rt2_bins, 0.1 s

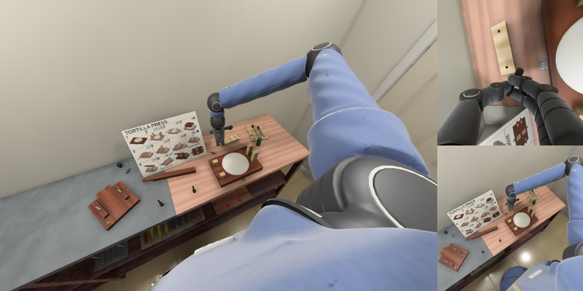R 713 -387 985, 31 -21 -93, -88 30 -36, 0, tips 0 -9 176, 15 5 176, -15 12 178. Base. Head -30 49. Camera 125 -47 1704, 57 -32 -76, -50 -87 0

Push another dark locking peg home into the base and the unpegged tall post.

0 111 128 127 115 146 139 255 128 128 128 128 128 128 128 128 128 128 128 128 128 128
